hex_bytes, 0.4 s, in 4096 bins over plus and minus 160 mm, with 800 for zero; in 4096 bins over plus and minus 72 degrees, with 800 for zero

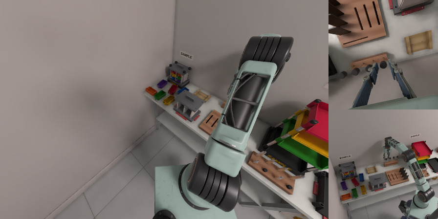R 475 520 563, 1 100 -1, -71 1 70, 36. Base. Camera 647, 0 78 63, 100 0 0

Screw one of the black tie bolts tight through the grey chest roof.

8067FA801800800800FFF800800800
